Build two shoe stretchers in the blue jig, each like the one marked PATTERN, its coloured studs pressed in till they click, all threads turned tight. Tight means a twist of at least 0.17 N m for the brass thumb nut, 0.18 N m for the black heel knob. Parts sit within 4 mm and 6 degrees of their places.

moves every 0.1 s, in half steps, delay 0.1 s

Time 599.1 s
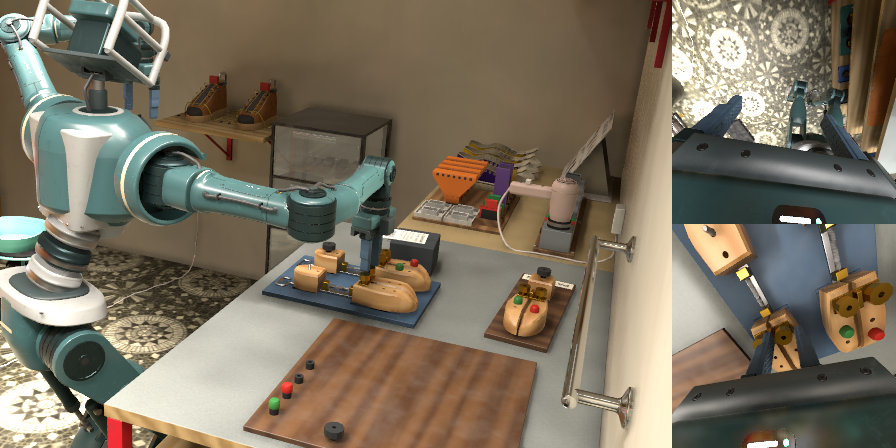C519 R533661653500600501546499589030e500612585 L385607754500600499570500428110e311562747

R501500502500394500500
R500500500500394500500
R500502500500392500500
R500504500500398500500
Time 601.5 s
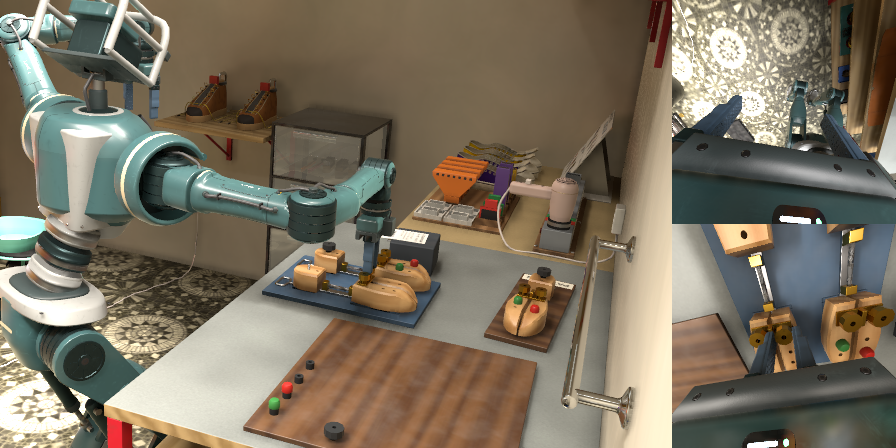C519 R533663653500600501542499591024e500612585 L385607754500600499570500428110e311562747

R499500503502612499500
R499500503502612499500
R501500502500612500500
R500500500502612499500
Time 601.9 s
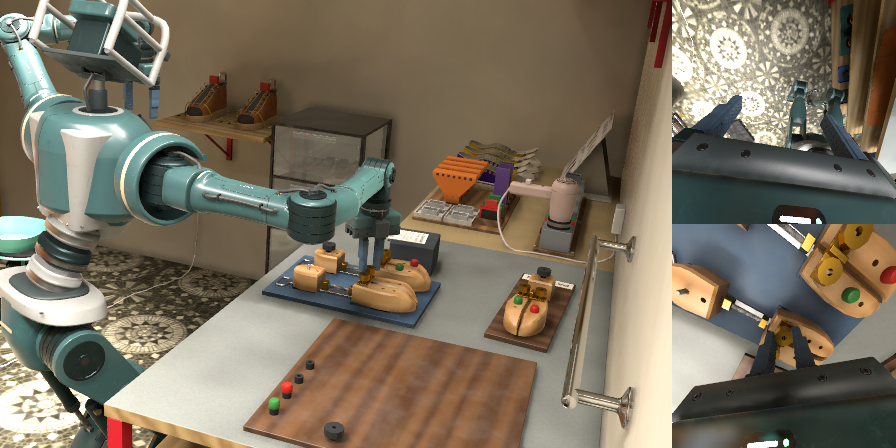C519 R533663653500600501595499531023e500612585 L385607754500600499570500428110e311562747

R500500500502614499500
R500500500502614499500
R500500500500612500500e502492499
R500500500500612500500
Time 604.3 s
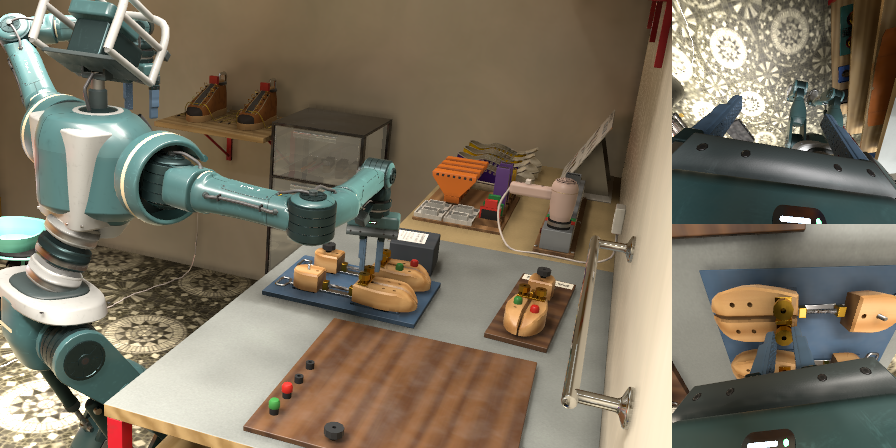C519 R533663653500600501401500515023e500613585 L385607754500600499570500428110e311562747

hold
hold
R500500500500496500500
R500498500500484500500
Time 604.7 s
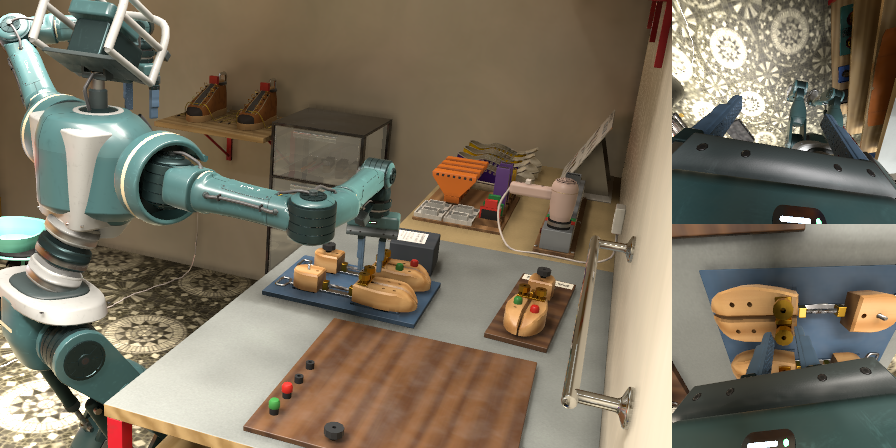C519 R533663653500600501401500515030e500613585 L385607754500600499570500428110e311562747

R500494500500466500500
R500494500500436500500
R500496500500410500500
R500498500500398500500e502492499
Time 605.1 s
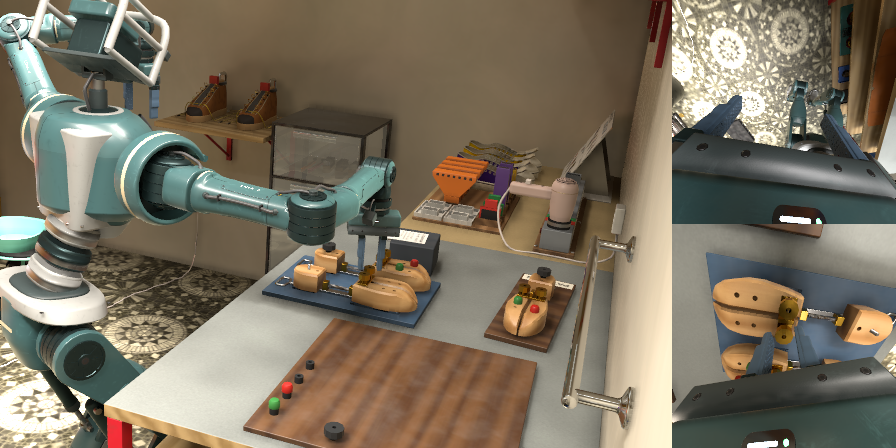C519 R533662653500600501401500488030e500613585 L385607754500600499570500428110e311562747

R500498500500394500500
R500498500500394500500
R500500500500394500500
R500502500500394500500
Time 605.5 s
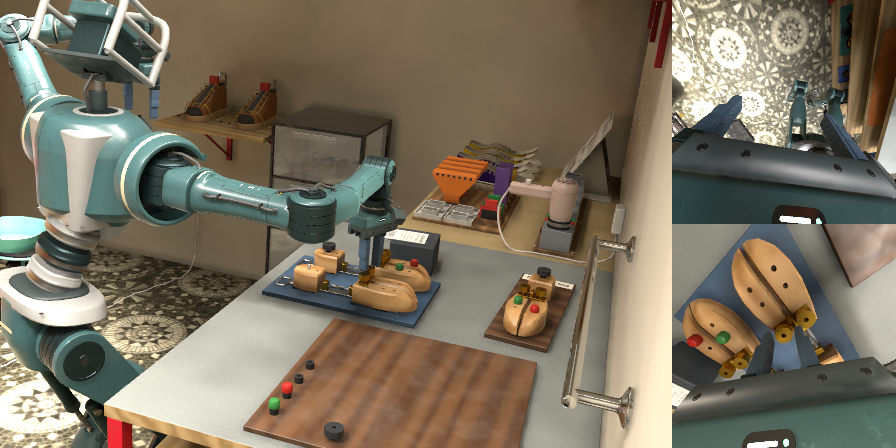C519 R533661653500600501437501422030e500612585 L385607754500600499570500428110e311562747

R500502500499392498500
R500500500499394498500
R502500499498394501500
R500502500498394501500
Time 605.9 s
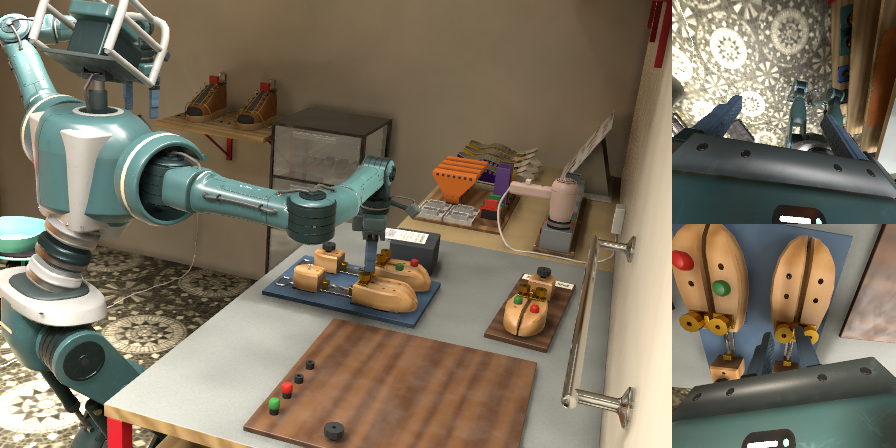C519 R533662653501600501510501401030e500612585 L385607754500600499570500428110e311562747

R500502500500394500500e501496502
R500504500500394500500
R500504500500396500500
R500502500500394500500
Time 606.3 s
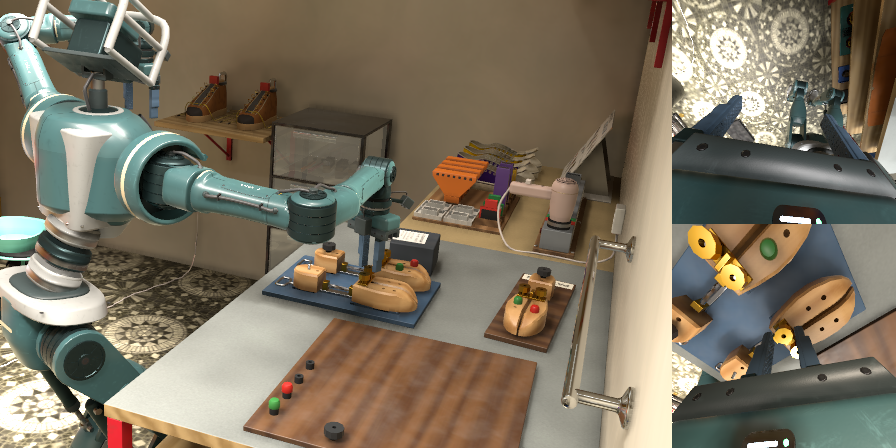C519 R533662653500600501577500437030e500612585 L385607754500600499570500428110e311562747

R500498500500398500500
R500500500500422500500
R500504500500450500500
R500504500500476500500
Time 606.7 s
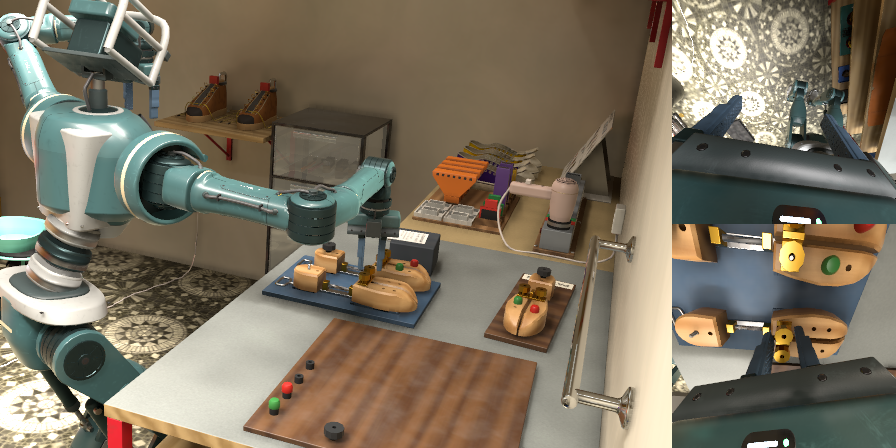C519 R533662653500600501600500502030e500613585 L385607754500600499570500428110e311562747

hold
hold
R500500500500500500489
hold
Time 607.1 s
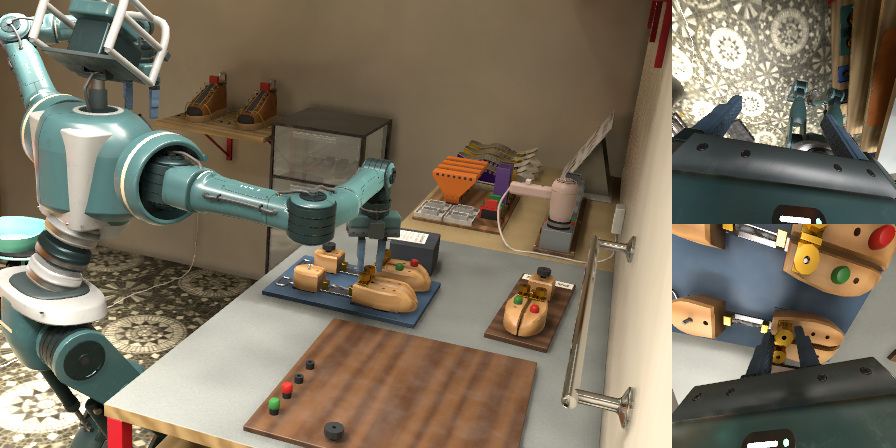C519 R533663653500600501599499512030e500613585 L385607754500600499570500428110e311562747

hold
hold
R500500500500508500500
R500500500500542500500
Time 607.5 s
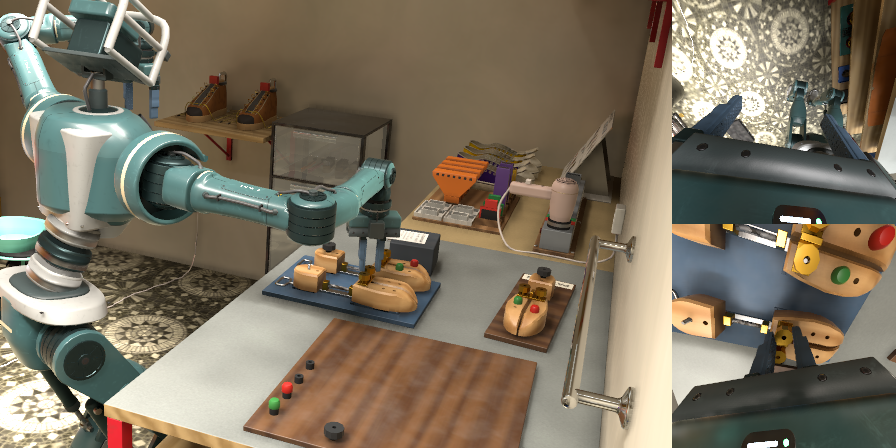C519 R533663653500600501599499512024e500613585 L385607754500600499570500428110e311562747

R500500500500580500500e502492499
R500500500500600500500
R500500500500602500500
R500500500500602500500
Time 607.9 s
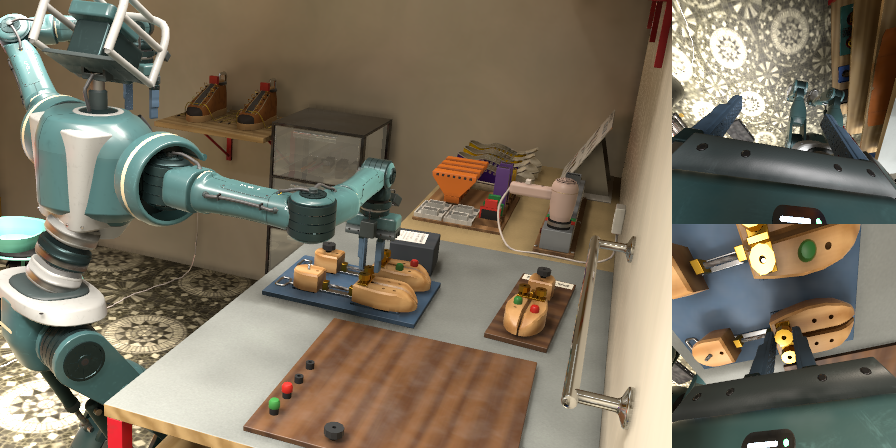C519 R533663653500600501590500456024e500612585 L385607754500600499570500428110e311562747

R500500500500604500500
R500500500502604499500
R500500500502604499500
R500500500500602500500
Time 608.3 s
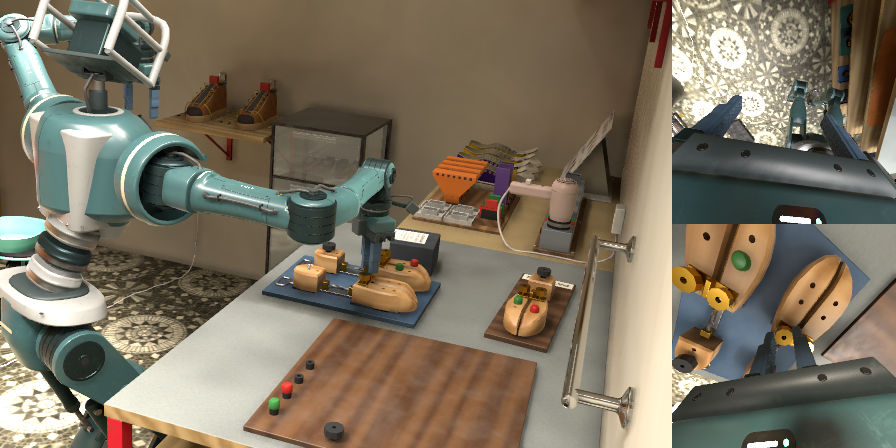C519 R533663653501600501535501406024e500612585 L385607754500600499570500428110e311562747

R500500500501602502500
R500500500500602500500
R500500500500604500500e501496502
R500500500502602499500
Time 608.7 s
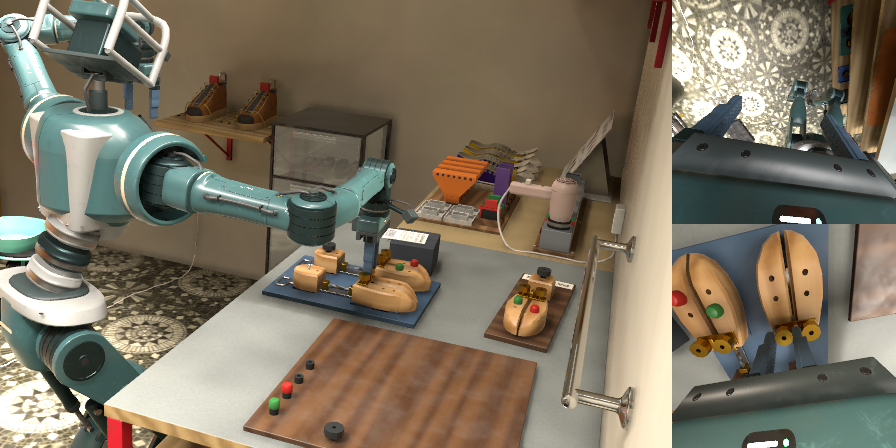C519 R533663653500600501461501408024e500613585 L385607754500600499570500428110e311562747

R500500500502604499500
R500500500500604500500
R500500500500600500500
R500500500502576499500
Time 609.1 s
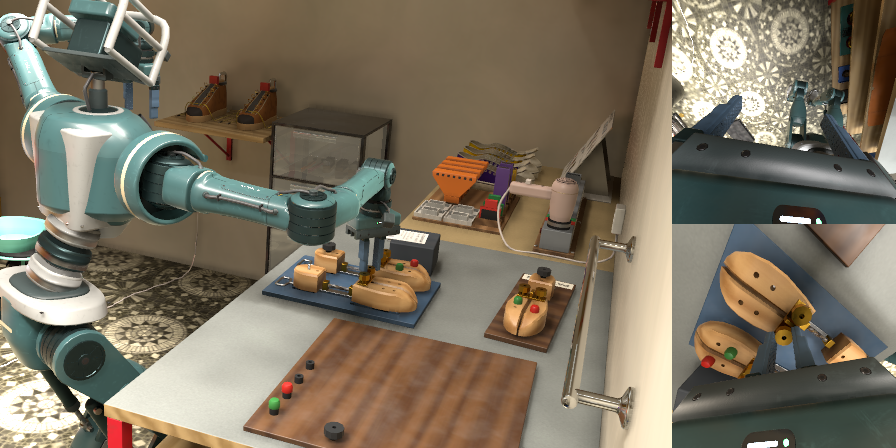C519 R533663653500600501409501459023e500613585 L385607754500600499570500428110e311562747

R500500500500550500500
R500500500500538500500
R500500500500534500500
R500500500500532500500e501490497
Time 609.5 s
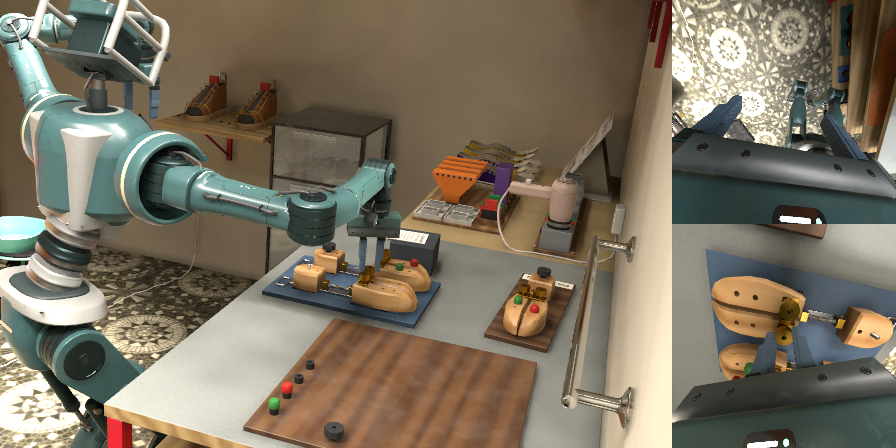C519 R533663653500600501400500496023e500613585 L385607754500600499570500428110e311562747

R500500500502532499500
R500500500500520500500
R500500500500506500500
hold
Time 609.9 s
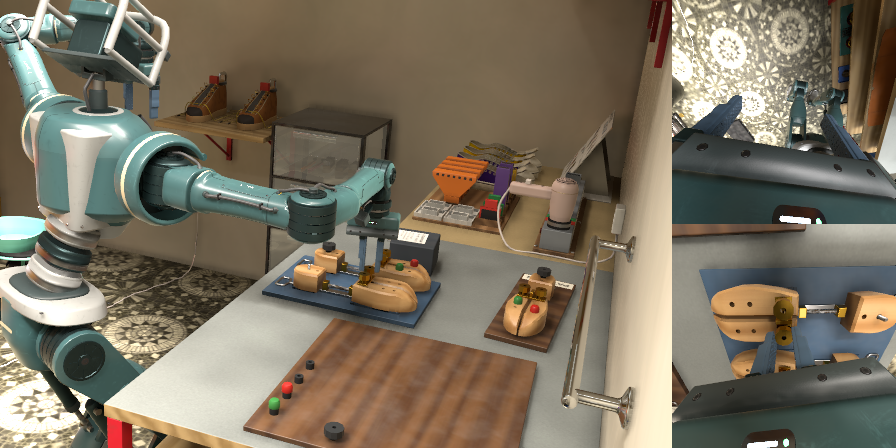C519 R533663653500600501401500514023e500612585 L385607754500600499570500428110e311562747

hold
R500500500500500500510
R500500500500500500507
hold
hold
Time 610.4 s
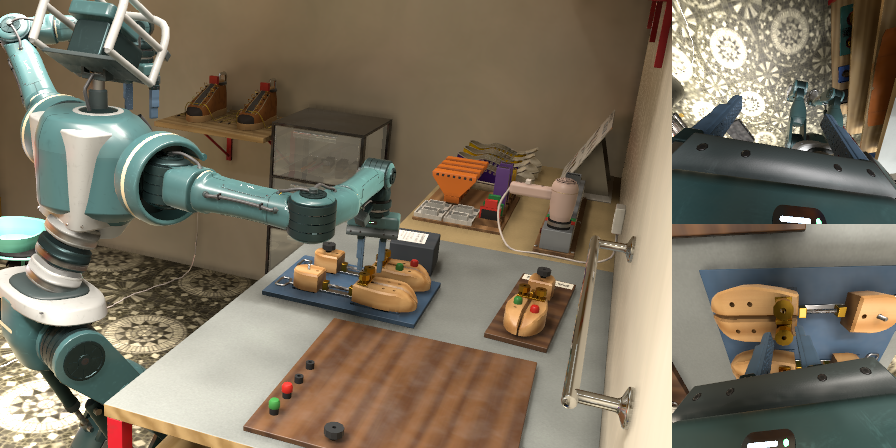C519 R533663653500600501401500514031e500612585 L385607754500600499570500428110e311562747

R500498500500492500500
R500496500500476500500
R500494500500450500500
R500494500500420500500
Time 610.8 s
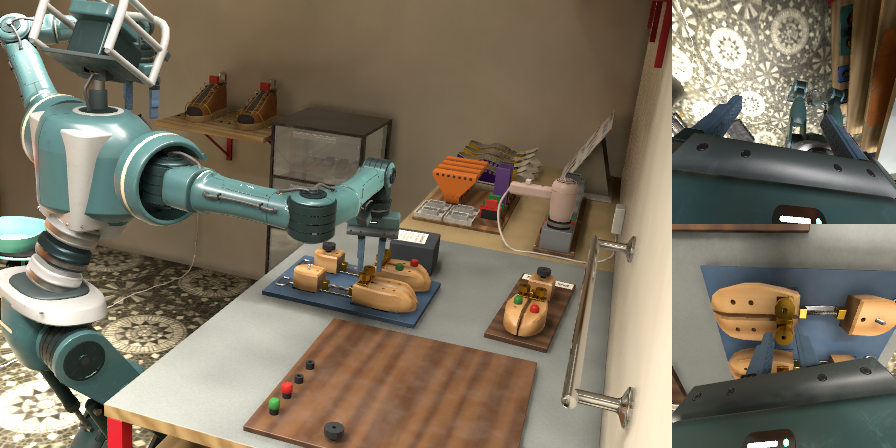C519 R533662653500600501400500506030e500612585 L385607754500600499570500428110e311562747

R500496500500400500500
R500498500500394500500
R500500500500394500500
R500500500500394500500
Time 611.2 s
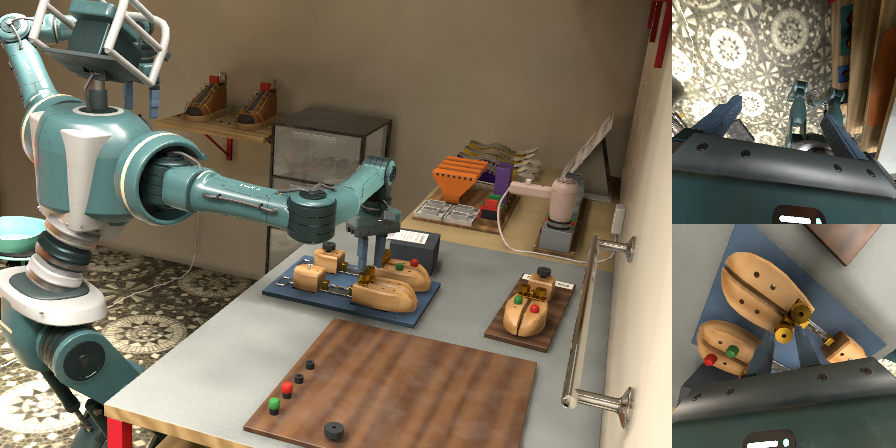C519 R533662653500600501418501443030e500612585 L385607754500600499570500428110e311562747

R500500500500394500500
R500500500499392498500
R500500500499392498500
R500500500498392501500
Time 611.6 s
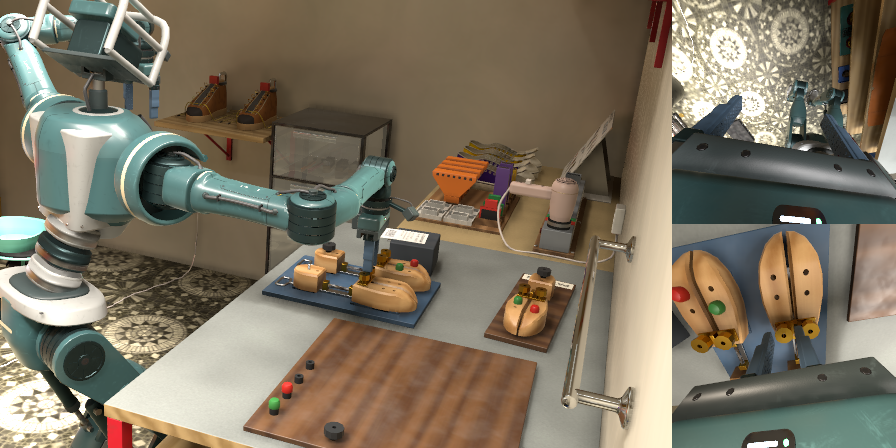C519 R533662653500600501482501402030e500613585 L385607754500600499570500428110e311562747

R500502500498394501500e502496503
R500502500500394500500
R500502500500392500500
R500504500500392500500
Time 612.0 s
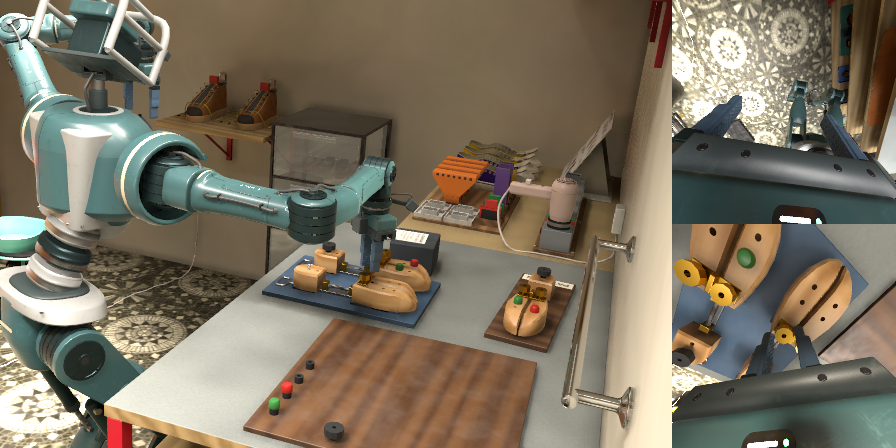C519 R533662653500600501557500418030e500612585 L385607754500600499570500428110e311562747

R501502502500392500500
R500500500500394500500
R500498500500394500500e502492499
R500496500500394500500
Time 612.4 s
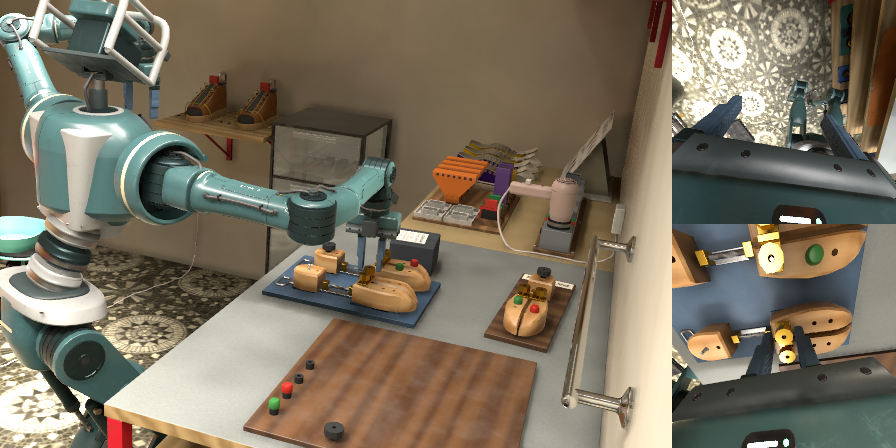C519 R533662653500600501599500483030e500613585 L385607754500600499570500428110e311562747

R500496500500392500500
R500498500498392501500
R502500499498392501500
R500500500500394500500
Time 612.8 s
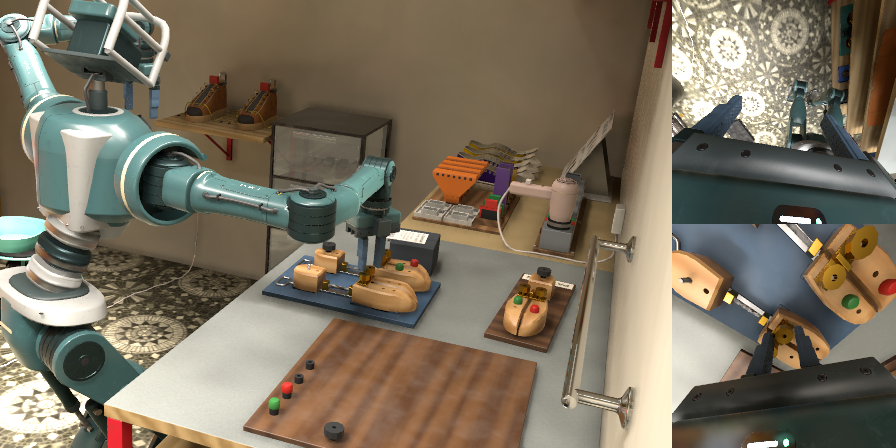C519 R533662653500600501581499558030e500612585 L385607754500600499570500428110e311562747

R500500500500394500500
R500500500500392500500
R500500500500394500500
R500500500500394500500
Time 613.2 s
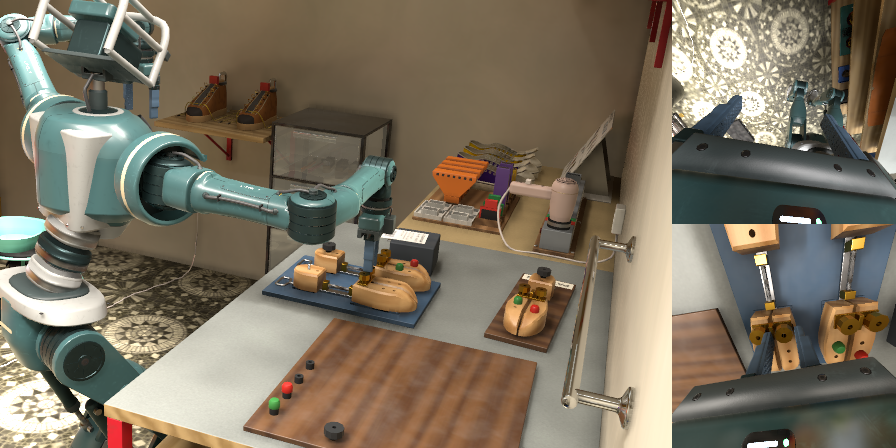C519 R533662653500600501516499599030e500612585 L385607754500600499570500428110e311562747

R500500500500392500500e501496502
R500502500500392500500
R500504500500408500500
R500508500499434498500
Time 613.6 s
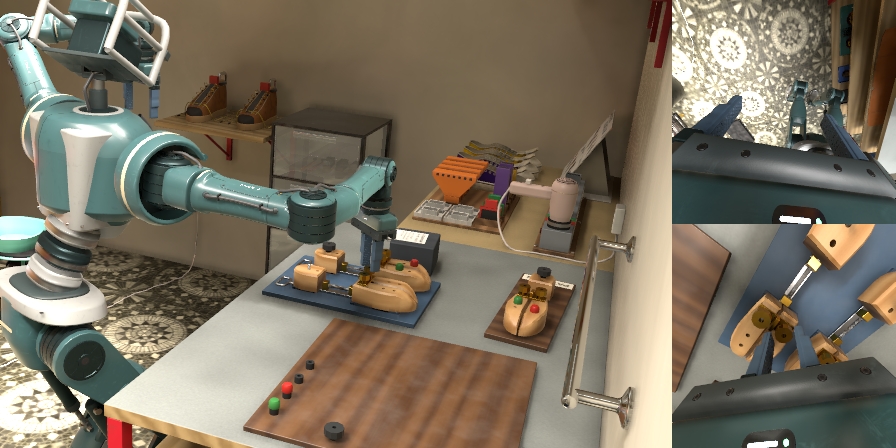C519 R533662653500600501442499581030e500612585 L385607754500600499570500428110e311562747

R500506500499464498500
R500504500500486500500
hold
hold
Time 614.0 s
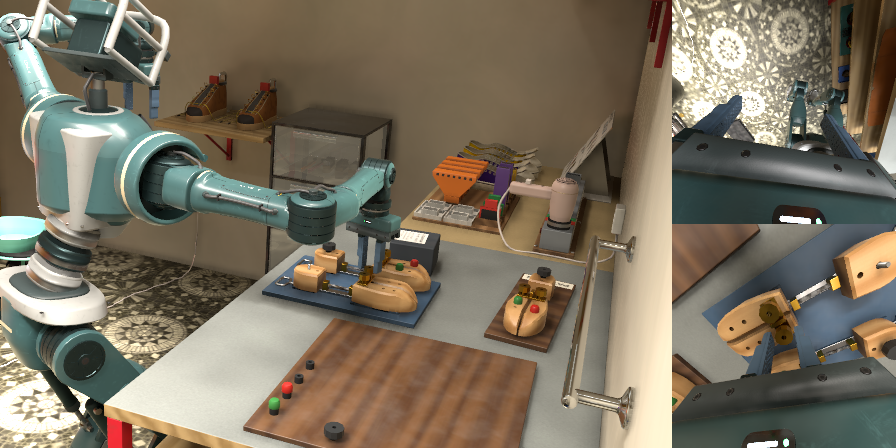C519 R533663653501600501419500559030e500613585 L385607754500600499570500428110e311562747

hold
R500500500500500500489
hold
hold
hold
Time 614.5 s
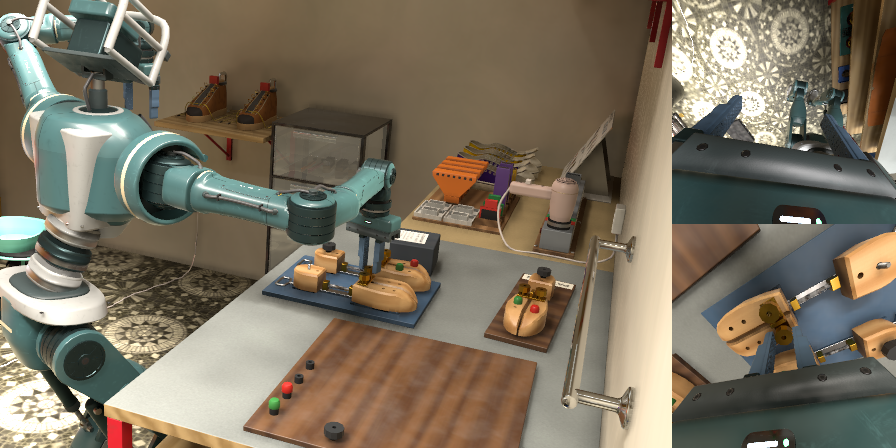C519 R533663653500600501419500558024e500613585 L385607754500600499570500428110e311562747

R500500500500524500500
R500500500500568500500
R500500500500602500500
R500500500500612500500e502492499
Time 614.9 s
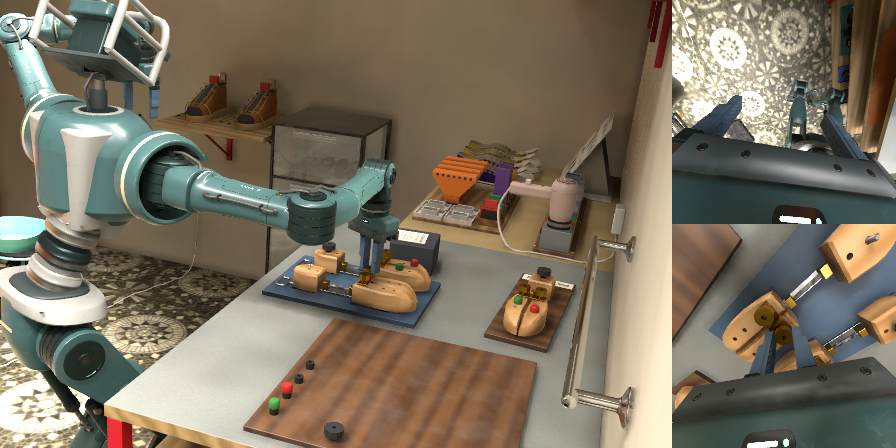C519 R533663653500600501442499581024e500613585 L385607754500600499570500428110e311562747

R500500500500612500500
R500500500500612500500
R500500500500612500500
R498500501502612499500
